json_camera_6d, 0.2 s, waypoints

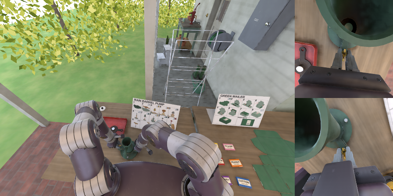R -70 393 840, -20 60 78, 49 -63 61, 16. L -232 382 853, 22 69 69, -10 72 -69, 16. Base. Camera 955, 0 -69 -72
{"right": {"position": [-0.070, 0.393, 0.840], "rotation": [-0.852, -0.498, 0.165, 0.485, -0.629, 0.608], "gripper": 0.016}, "left": {"position": [-0.232, 0.382, 0.853], "rotation": [0.971, -0.084, -0.223, -0.097, 0.716, -0.692], "gripper": 0.016}, "base": [0.000, 0.000, 0.000]}

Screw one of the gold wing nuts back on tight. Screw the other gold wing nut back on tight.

{"right": {"position": [-0.070, 0.398, 0.844], "rotation": [-0.852, -0.498, 0.164, 0.484, -0.630, 0.607], "gripper": 0.000}, "left": {"position": [-0.233, 0.386, 0.857], "rotation": [0.971, -0.084, -0.222, -0.096, 0.718, -0.690], "gripper": 0.000}, "base": [0.000, 0.000, 0.000]}
